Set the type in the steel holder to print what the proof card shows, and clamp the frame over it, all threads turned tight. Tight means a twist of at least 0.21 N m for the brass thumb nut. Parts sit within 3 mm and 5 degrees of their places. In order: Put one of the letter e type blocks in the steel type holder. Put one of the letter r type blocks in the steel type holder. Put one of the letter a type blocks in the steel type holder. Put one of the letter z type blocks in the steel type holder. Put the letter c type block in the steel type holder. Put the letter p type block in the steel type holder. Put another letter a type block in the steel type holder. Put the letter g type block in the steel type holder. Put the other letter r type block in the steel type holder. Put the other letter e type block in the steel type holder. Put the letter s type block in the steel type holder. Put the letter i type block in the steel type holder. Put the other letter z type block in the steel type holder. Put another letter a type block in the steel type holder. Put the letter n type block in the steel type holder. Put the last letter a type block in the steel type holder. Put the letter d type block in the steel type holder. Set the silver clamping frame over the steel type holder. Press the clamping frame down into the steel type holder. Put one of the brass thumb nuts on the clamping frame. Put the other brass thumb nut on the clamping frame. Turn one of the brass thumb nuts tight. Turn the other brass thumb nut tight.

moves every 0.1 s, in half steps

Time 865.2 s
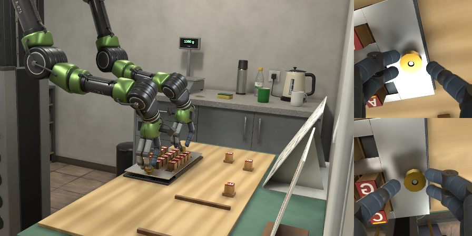C511 R482594539499600495470495405031t500475645i512523646m488524646e397519553 L509594604498600496559505580034t500526645i512476646m488475647e433519645

R494496504502338500500i500502501 L494496504502336500500t500501500
R494496504502338502500t500499500 L494496504502338502500
R494496502502338502500t500499500 L494496504502338502500
R494496500502338502500 L494496502502338504500
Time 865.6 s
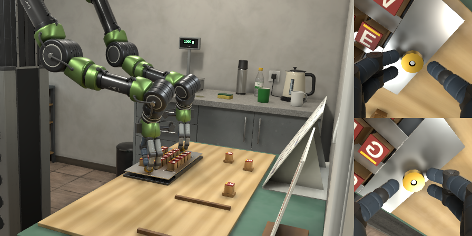C511 R482594539503600496555495417034t500474646i512525646m488525647e410512551 L508594603502600496475505597035t500527646i512475646m488474647e445512638

R494496500500338502500 L494496502502338504500
R494496500500338502500 L494496502502338502500
R494496500500338504500 L494496500500338502500
R494496500498338504500 L494496500500338502500
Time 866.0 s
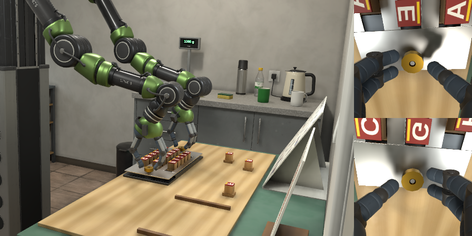C511 R481594538505600500599495490034t500474646i512525647m488525647e416509554 L508594603504600499409504542035t500527646i512475646m488474647e451509639

R496496498498338502500 L496496500500338502500
R496498498498338502500 L496496500500338502500
R498498498498338502500 L496496498498338502500
R498498498498338502500 L496498498498338502500
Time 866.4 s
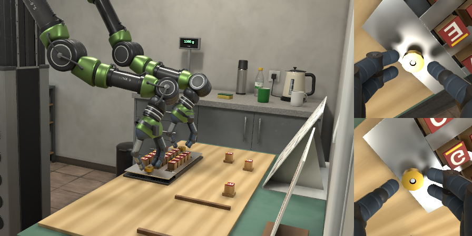C511 R482594538503600504571495570034t500474646i512525647m488525647e409513560 L508593603504600503410505457035t500527646i512475646m488474647e447514647

R498496498498338500500 L498498496498338502500
R500496498498338500500 L500498496498338500500
R500496498498338500500 L500498496498338500500
R502498498498340498500 L500498498498338498500
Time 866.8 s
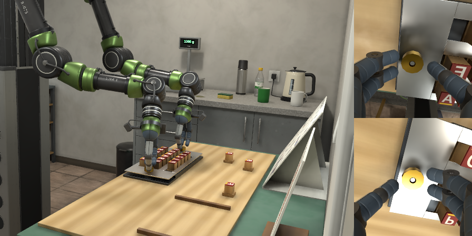C511 R482593538499600505501495600034t500474646i512525647m488525647e396520562 L508594603501600505466505406035t500527646i512475646m488474647e436520653

R502500498498344498500 L502498498498344498500
R502500500498350496500 L502500500498350496500
R500504500498372496500 L502504500498372496500
R498508502498400496500 L500508500496400496500
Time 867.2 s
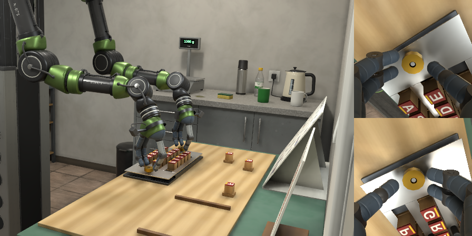C511 R482594539495600503421495561034t500474646i512525647m488525647e386523562 L509594603497600504555505417035t500527646i512475646m488474647e426523656

R498510500498434496500 L498508500496434496500
L498506500
hold
hold
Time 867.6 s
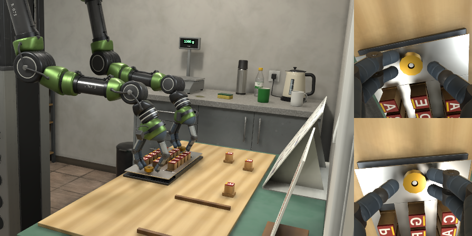C511 R482595538496600501407496536034t500474646i512525647m488525647e384524561 L509595603498600501577503436035t500527646i512475646m488474647e423524657

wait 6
R496498500
hold
hold
hold
R498500502t500502500i500499500m500498500 L498500502t500498500i500501500m500502500
R498502502t500505500i500495500m500495500 Lt500495500i500504500m500505500
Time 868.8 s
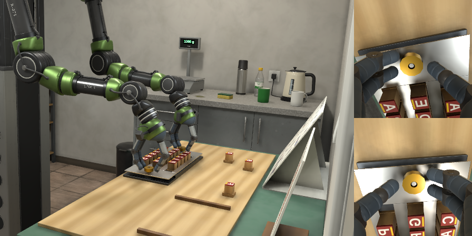C511 R482595538497600501407497535034t500474646i512525647m488525647e384524561 L509595603498600501577503436034t500526646i512475646m488475647e423524657

Rt500505500m500495500 L498502502t500495500m500505500
R498502500t500505500i500495500m500495500 Lt500495500i500504500m500505500
R500500500500508500500t500505500i500495500m500495500 L498500500500508500500t500495500i500504500m500505500
R500498500500522500500t500502500i500499500m500499500 L498498498500522500500t500496500i500504500m500505500
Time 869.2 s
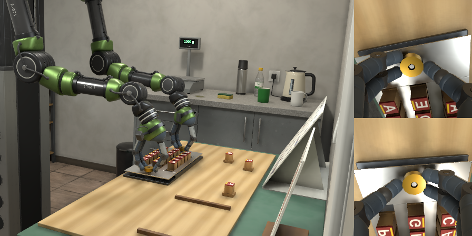C511 R482596538497600501407497536023t500479646i512519647m488520647e384524561 L509596603498600501576503435024t500521646i512480646m488480647e423524657

R500498498500550500500t500506498i500497499m500496499 L498498498502550502500t500501500i500504501m500501500
R500498498500580500500t500510496i500493498m500492497 L498498498502580502500t500495498i500502499m500504498
R498498496500610500500t500512495i500491497m500490496 L498498498500610500500t500489496i500505498m500507497
R498496498500630500500t500507497i500496498m500493497 L498496498498630500500t500485495i500508497m500509497
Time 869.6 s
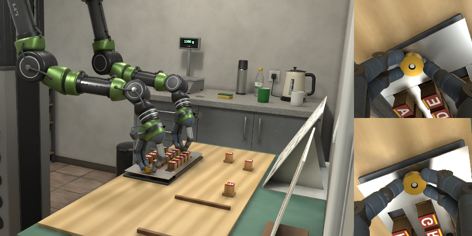C511 R482596538496600503425495566020t500481645i512518646m488519647e387523562 L509596603497600504549505413021t500520645i512481647m488482646e426523656

R496496498498640500500t500509497i500494498m500491497 L496496500496640500500i500509497
R496496500496646500500t500508498 L496496500496646500500t500487495i500510496
R496496500496648500500i500495499 L496496502496648500500
R494496500496648500500 L496496502498648502500
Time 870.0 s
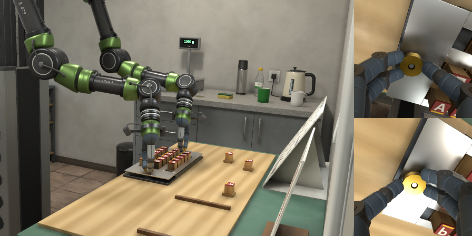C511 R481596538499600504493495600021t500481645i512518646m488519646e397520562 L508596603501600504474504404020t500519645i512481646m488482646e435520653

R494496500498648500500t500509497i500494498 L496496502500648502500
R494496500498646500500t500511496i500493498m500490497 L496496502500648502500
R494496502500646502500t500509497i500494498m500491497 L496496504500648502500
R496496502500646502500i500495498 L496496504500648502500
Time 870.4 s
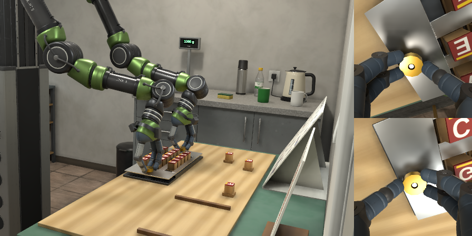C511 R481596538503600503567496574020t500481645i512518646m488519646e409514560 L508596603504600502412504452020t500519645i512481646m488482646e447514647

R496496502500648502500t500510497i500494498m500490497 L498496504502648502500
R496496504500648502500t500509497m500491497 L498496504502648502500
R496496504500646502500 L498496504502648502500
R498496504500646502500 L500496504502648500500
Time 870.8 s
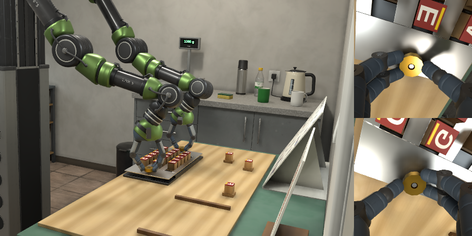C511 R481596539504600500600496503020t500481645i512518646m488519646e416508555 L508596603504600498404504529020t500519645i512481646m488482646e453508640

R498496504502646502500t500508497i500495498 L500496504502648500500
R498496504502648500500 L500496504502648498500
R498496504502648500500 L500496504502648498500
R498496504502648500500 L500496504502648498500
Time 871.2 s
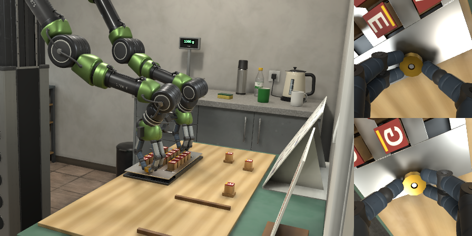C511 R481596539503600497578496438021t500481645i512517646m488519646e414510551 L508596604502600496446505584020t500519645i512481646m488482646e448510637

R498496504502646500500 L502496504504648498500
R500496504502646500500 L502496504504648498500
R500496502502646500500t500509497 L502496502502650496500
R500496502502648500500 L502496502502650496500
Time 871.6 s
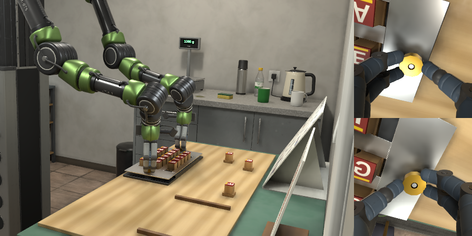C511 R482596539500600496510496401021t500481645i512518646m488519646e403516552 L509596604498600496522505597020t500519645i512481646m488482646e439516641

R500496502502648498500i500495499 L502496500500650496500
R502496502500648498500 L502496500500648496500
R502496500500646498500t500510497i500494498m500490497 L502496500500648496500
R502496500500644498500t500511497i500493498m500489497 L502496500500646496500
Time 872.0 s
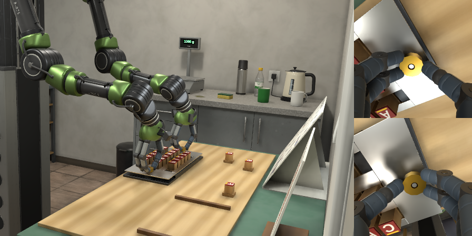C511 R482596539496600497428495431020t500481645i512518646m488519646e391521556 L509596603495600498590506542020t500519645i512481646m488482646e429521649

R500498500500636496500t500512496i500492497m500488496 L500496500498638496500
R498498500500624496500 L500496500498624494500
R498498500500594496500t500508497i500495498m500491497 L498498500498596494500
R498500502500564498500 L498498502498564494500
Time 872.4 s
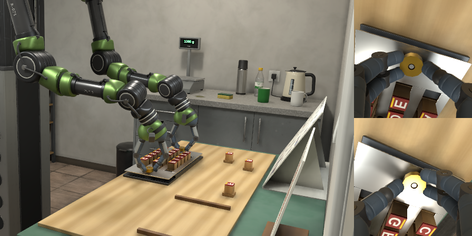C511 R482596538496600500400496493020t500481645i512517646m488519646e384523560 L509596603495600501597505475020t500519645i512481646m488483646e424523655

R498500502500536498500 L498498502498536496500
Ri500495499
hold
hold
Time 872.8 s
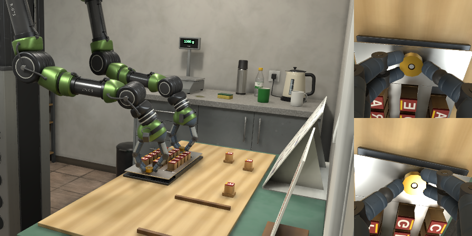C511 R482596538497600500400497508020t500481645i512518646m488519646e384524561 L509596603497600501592503460020t500519645i512481646m488483646e423524656

hold
L500498502500500500500
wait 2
R500496502500482500500t500506498i500496499m500493498 L500496502500482500500t500491497i500508497m500506498
R502494504500460500500t500502500i500499500m500498500 L502494504500460500500t500497499i500503499m500502499
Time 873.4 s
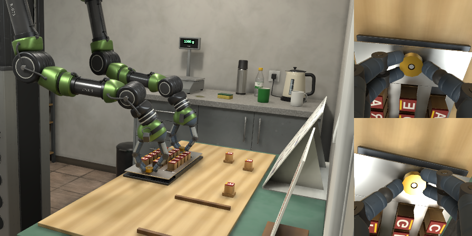C511 R482596538497600500400497507021t500480645i512517646m488519646e384524560 L509596603497600501592503461020t500519645i512481646m488482646e423524656

R502492504500426500500t500499500i500501500m500501500 L502490504500426500500t500501500i500499500m500499500
R502488506500396500500t500498500i500502500m500502500 L504488504500396500500t500502500i500498500m500498500
R500488506500370500500t500497500i500503500m500503500 L502486506500370498500t500503500i500496500m500497500
R498488506500354498500t500496500i500504500m500505500 L500486504502354498500t500503500i500495500m500497500
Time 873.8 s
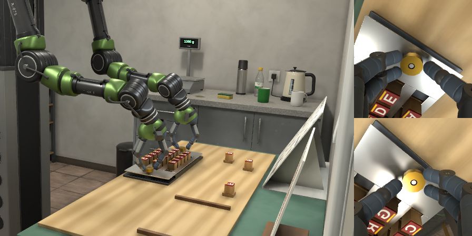C511 R482595539495600497413495451027t500477645i512521647m488522647e387523558 L509595604495600499598505518027t500522645i512478646m488479647e425523653

R498488504502344496500i500505500 L498490504502344496500t500504500m500495500
R498490502502340498500t500497500m500503500 L498490502502340496500t500503500m500496500
R496492502502338498500 L498494504502338498500t500502500
R496494502502338500500 L496494504502338498500
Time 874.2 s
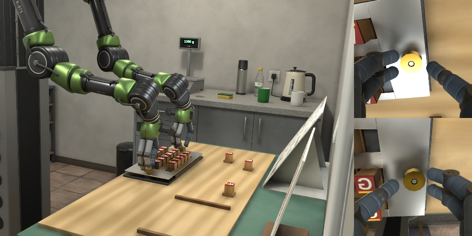C511 R481594539500600495481495402034t500474645i512525647m488525647e397519554 L509594604499600496550504587034t500526645i512475646m488475647e433519645

R494496502502338500500 L496496504502338500500t500501500
R494496502502338502500 L494496504502338502500
R494496502502338502500 L494496502502338502500
R494496500502338504500 L494496502502338502500
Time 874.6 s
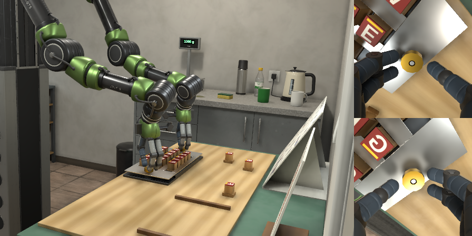C511 R481594539504600497564495423035t500474645i512526647m488525647e410512551 L508594604502600496464505593035t500526645i512475646m488474647e445512638

R494496500500338504500 L494496502502340502500
R494498500500338502500 L494496502502340502500
R494496500500338502500 L494496500500338502500
R496496500500338502500 L494496500500338502500
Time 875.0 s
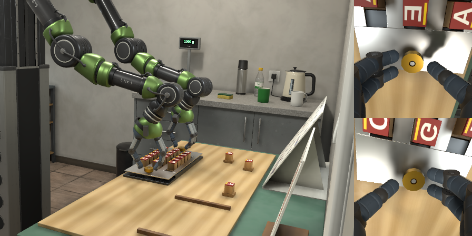C511 R481594538505600501600495501035t500474645i512526647m488525647e415509554 L508594603504600499405504532035t500527645i512475646m488474647e451509639

R496496498498340502500 L496496500500338502500
R496498498498338502500 L496498498498338502500
R498498498498338502500 L496498498498338502500
R498498498498338502500 L496498498498338502500
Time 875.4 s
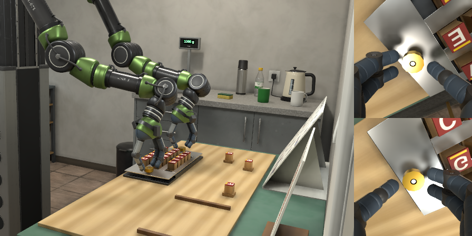C511 R481594538503600504563495578035t500474645i512526647m488525647e409514560 L508594603504600503415504447035t500527645i512475646m488474647e447514647

R500496498496338500500 L498496498498338502500
R500496498496338500500 L500496496498338500500
R500496498498338498500 L500496496498338500500
R502498498498338498500 L502498496498338498500
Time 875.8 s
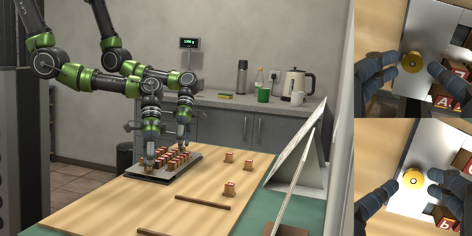C511 R482594538498600505480495598035t500474645i512526647m488525647e396520562 L509594603500600505487505401035t500527645i512475646m488474647e436520653

R502500498498344498500 L502500498498342498500
R502500500498350498500 L502500500498350498500
R500504500498372496500 L500504500496372496500
R498508502498400496500 L498508500496400496500
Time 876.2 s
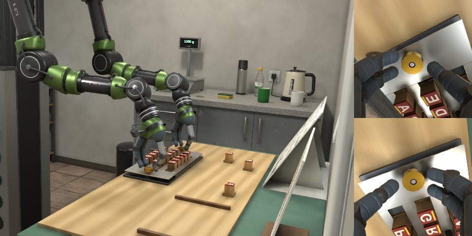C511 R482594538495600503420495560035t500474645i512526647m488525647e386523562 L509594603497600504556505417035t500527645i512475646m488474647e426523656

R498510500498436496500 L498510500498436496500
L498506500498466498500
R498502500500484498500
L498500502500494500500
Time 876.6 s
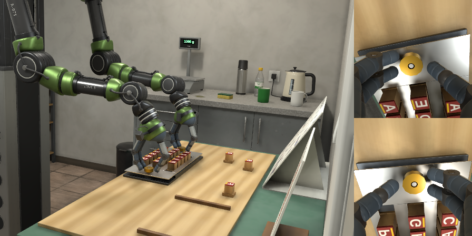C511 R482596538497600501407497536035t500474645i512526647m488525647e384524562 L509595603497600501577503436035t500527645i512475646m488474647e423524657

hold
hold
hold
R498500502t500502500i500498500m500498500 L498500500t500499500m500502500
R498502502t500505500i500495500m500494500 L498502500t500495500i500509500m500505500
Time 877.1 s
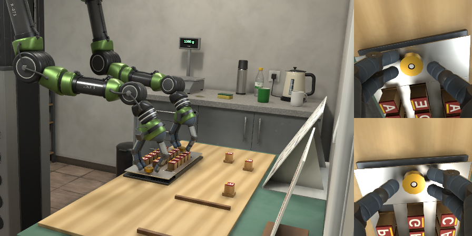C511 R482596538497600501406497535033t500474645i512525647m488524647e384524561 L509595603497600502577503436034t500526645i512475646m488475647e423524657

Ri500495500 L498504502
R498502500500502500500t500505500i500495500m500494500 L498502502500502500500t500495500i500504500m500505500
R500500500500510500500t500505500i500495500m500495500 L498500500500510500500t500495500i500504500m500505500
R500498500500522500500t500501499i500499499m500498499 L498498500500522500500t500495500i500499500m500502500
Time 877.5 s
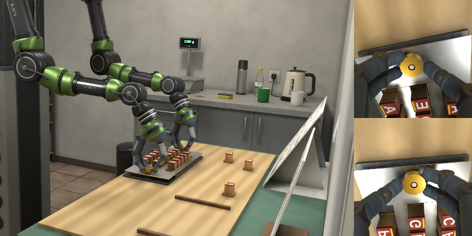C511 R482596538497600501407497537023t500479646i512520647m488519647e384524561 L509596603497600502575503434023t500520646i512481646m488480647e424524657

R500498498500546500500t500505498i500496498m500495498 L500498498500546500500t500497499i500503499m500503499
R500498498500570500500t500510496i500492497m500492497 L498498498500570500500t500492497i500507498m500507498
R498496496500594500500t500512496i500491497m500491497 L498496498500594500500t500489495i500510497m500510497
R498496498498608500500t500512496i500491497m500491497 L496496498498608500500
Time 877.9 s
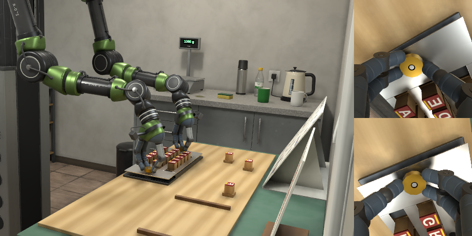C511 R482596538497600503428496569020t500481645i512519646m488518646e386523562 L509596603498600504546504411020t500519645i512483646m488481647e426523656

R496496498498616500500 L496496498498616500500t500488495i500510497m500510496
R496496498498620500500m500491497 L496496500498620500500t500488496i500509497m500510497
R494496500498622500500 L494496500498622500500
R494496500498622500500 L494496500498622500500
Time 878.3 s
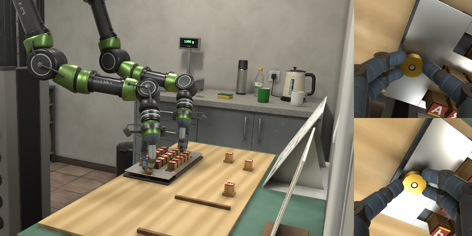C511 R482596538499600504484496599020t500481645i512519646m488518646e394521562 L509596603501600504483504402020t500519645i512483646m488481646e433521654

R494496500498622500500 L494496502498622500500
R494496500498622500500 L494496502498622502500
R494496502498622500500 L494496502498620502500
R494496502500620502500 L494496504500620502500
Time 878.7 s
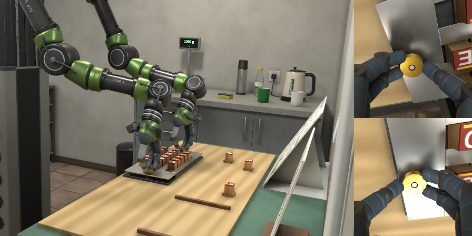C511 R481596538502600503549496587020t500481645i512519646m488518646e404516561 L508596603503600502426504433020t500519645i512483646m488481646e443516650

R494496502500620502500 L494496504500620502500
R494496502500620502500 L496496504500622502500
R494496502500622502500 L496496504500622502500
R496496504500622502500 L496496504500622502500
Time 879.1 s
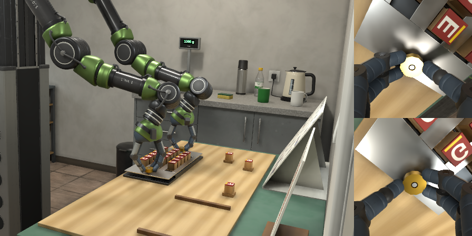C511 R481596538503600502592496539020t500481645i512519646m488518646e414511558 L508596603504600500400504493020t500519645i512483646m488481646e451511644

R496496504500622502500 L496496506502620500500
R496496504500620500500 L498496506502620500500
R496496504500620500500 L498496506502620500500
R496496504500620500500 L500496506500622502500
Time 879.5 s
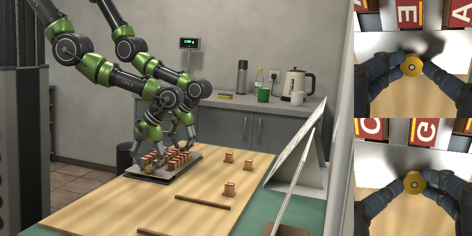C511 R481596538504600499598496482020t500481645i512519646m488518646e417508554 L508596603504600498413504549020t500519645i512483646m488481647e452508638

R498496504500622500500 L500496506500622502500
R498496504502622500500 L500496506502622500500
R498496504502622500500 L500496504502620498500
R500496504502622500500 L502496504502620498500
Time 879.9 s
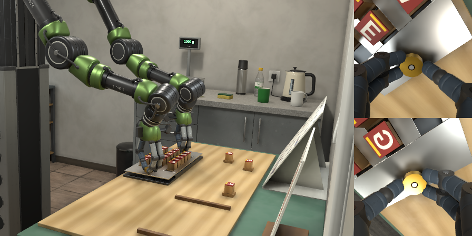C511 R481596539503600497560496420020t500481645i512519646m488518646e413510551 L508596603501600497469504595020t500519645i512483646m488481647e448510637

R500496504502622500500 L502496504500622500500
R500496504500622500500 L502496504500622500500
R500496502500622500500 L502496502500622500500
R500496502500620500500 L502496502500622498500
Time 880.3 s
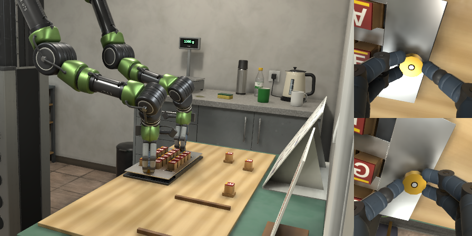C511 R481596539500600496498496400020t500481645i512519646m488518646e404516551 L508596604498600496534504594020t500519645i512483646m488481647e439515641

R502496502502620498500 L502496500500622498500
R502496502500620498500 L502496500500622498500
R502496500500622498500 L502496500500620498500
R502496500500622498500 L504496500500620498500
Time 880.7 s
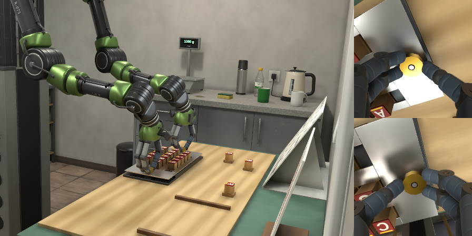C511 R482596539497600497437496422020t500481645i512519646m488518646e394520555 L509596603496600498585504553020t500519645i512483646m488481647e431520647

R502496500500622498500 L502496498500620498500
R502496500500620498500 L502496498500620498500
R500496500500614498500 L500496498498614498500
R498498498500604496500 L500498498498604496500
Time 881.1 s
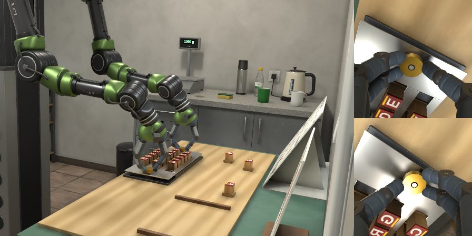C511 R482596539495600499403495476020t500481645i512519646m488518646e386523559 L509596603495600501600505491020t500519645i512483646m488481647e425523653

R498498500500580496500 L498498498498582496500
R498498500500556498500 L498498500498556496500
R498498500500532498500 L498498500498532498500
R498498500500516500500
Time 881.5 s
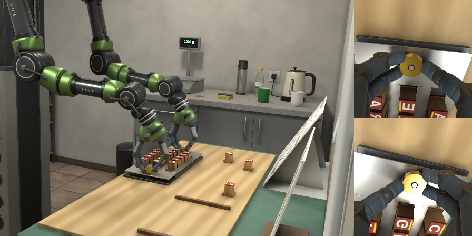C511 R482597539497600500400497507020t500481645i512519646m488518646e384524560 L509596603497600501592503461020t500519645i512483646m488481647e423524656

L498498500500506500500
hold
hold
Lt500489496i500510497m500511496
Rt500508497i500493498m500493497 L498498500500498500500t500492497i500507498m500509497
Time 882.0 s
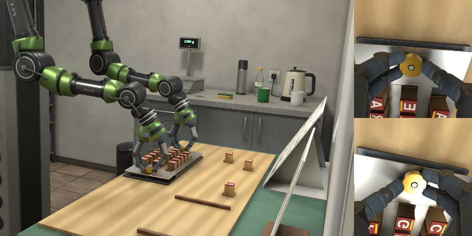C511 R482597539496600500400496508020t500481645i512519646m488518646e384524561 L509596603497600501591503460020t500519645i512483646m488481647e423524656

R498496500500492500500t500503499i500498499m500497499 L498496500500492500500t500497499i500503499m500503499
R500494500500478500500t500499500i500501500m500501500 L500494500500478500500t500501500i500499500m500499500
R500492502500448500500t500498500i500502500m500502500 L502492500500448500500t500502500i500498500m500498500
R502488502500414500500t500497500i500503500m500504500 L502490502500416500500t500503500i500497500m500497500
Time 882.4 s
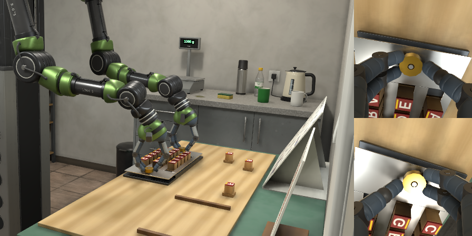C511 R482596539496600499400496492024t500479645i512521646m488519646e384523560 L509596603496600500597504474024t500521645i512480647m488478647e423524655

R500488504500382500500t500496500i500504500m500504500 L500488504500384500500t500504500i500496500m500497500
R498488504500358498500t500496500m500506500 L500488504502362500500t500505500i500494500m500496500
R496490504502346498500 L500490504502350498500
R498490504502340498500t500498500 L500490504502344498500i500497500
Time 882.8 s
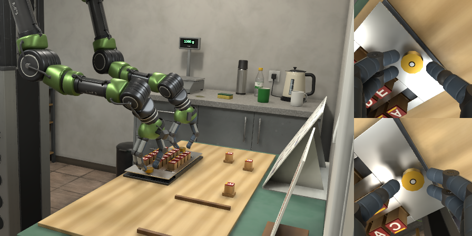C511 R481595539497600496432495427033t500475645i512525646m488525646e390522557 L509594603496600497589505545034t500526645i512475647m488474647e428522650

R498494504502338498500i500501500 L498494506502342498500
R496496504504338500500 L496496506502342498500
R496496504504338500500 L494496504504342500500t500501501
R494496502502338502500 L494496504504344500500
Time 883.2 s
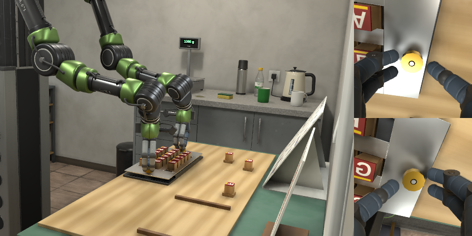C511 R481594539501600496514495401035t500474645i512525646m488526646e402516552 L509594604500600495524505597035t500527645i512474647m488474647e437517642

R494496502502338502500 L494496504504344502500
R494496502502338502500 L494496504502344502500
R494496500502338502500 L496496502502342502500
R494496500500338502500 L494496502502342502500
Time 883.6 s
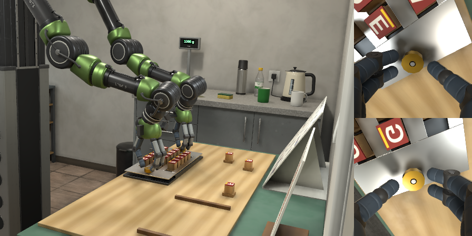C511 R481594538504600498585495448035t500474645i512525646m488526646e413510552 L508594603503600497442504581036t500527646i512474647m488474647e448510637

R494496500500338502500 L494496502502342502500
R494496500500338502500 L494498502500344502500
R496496500498338502500 L496496500500344502500
R498498498498340502500 L496498500500344502500
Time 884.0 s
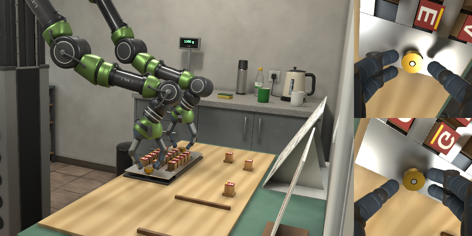C511 R481594538505600502594495533035t500474645i512525646m488526646e414510556 L508594603504600500401504510036t500527646i512474647m488474647e452509641

R498498498498344502500 L496498498500348502500
R498500498498356502500 L496500498500358502500
R498506500496386502500 L498506500498390502500
R498510500496422502500 L498510500498424502500
